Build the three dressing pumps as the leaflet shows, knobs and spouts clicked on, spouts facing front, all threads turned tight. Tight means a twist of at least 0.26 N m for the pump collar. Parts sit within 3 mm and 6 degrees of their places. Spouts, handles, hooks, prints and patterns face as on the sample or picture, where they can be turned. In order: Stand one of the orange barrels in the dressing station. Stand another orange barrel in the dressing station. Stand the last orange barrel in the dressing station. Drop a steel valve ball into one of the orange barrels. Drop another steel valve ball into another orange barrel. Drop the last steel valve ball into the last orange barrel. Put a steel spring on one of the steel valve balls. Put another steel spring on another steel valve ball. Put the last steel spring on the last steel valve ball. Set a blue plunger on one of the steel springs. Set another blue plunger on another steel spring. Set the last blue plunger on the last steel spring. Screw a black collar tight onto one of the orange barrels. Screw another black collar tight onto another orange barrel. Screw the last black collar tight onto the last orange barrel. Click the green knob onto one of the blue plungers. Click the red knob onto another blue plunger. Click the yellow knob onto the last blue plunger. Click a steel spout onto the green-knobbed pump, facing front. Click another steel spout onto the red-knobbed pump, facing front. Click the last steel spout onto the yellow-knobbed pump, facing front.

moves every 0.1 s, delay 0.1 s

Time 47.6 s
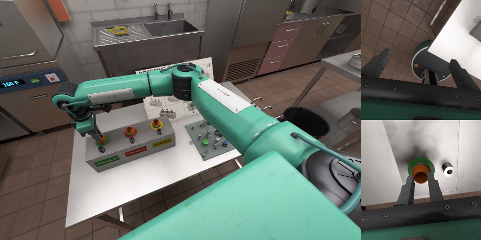C548 R415625340500600499537499407025e507565351 L367596276500600500575500566110e344554186 E473548

R524480498500499500500
R542487498
R554495499500498500500
R557501498500497500503
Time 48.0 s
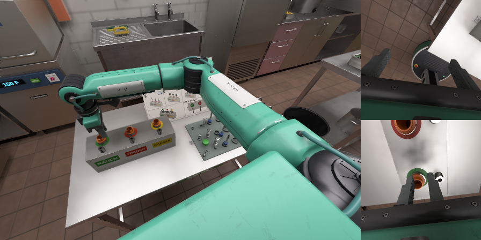C548 R429619339500600500539500408025e520562357 L367596276500600500575500566110e344554186 E473548

R557504497499497499500
R557505497499497499500
R557504497500497500500
R558505497500497500500
